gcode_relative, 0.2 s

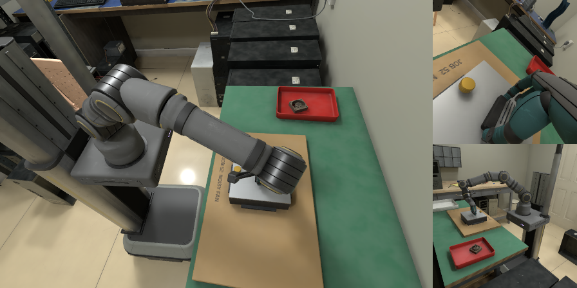R 505 -104 76, -9 0 -100, 7 100 -1, 34, tips 12 7 104, 12 70 105, 5 37 53. Base. Camera 474 -395 574, -15 60 -79, 99 10 -11

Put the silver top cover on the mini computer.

G91 G1 X-0.3 Y0.3 Z-2.1 A0.2 B-0.1 C0.0 S18.3
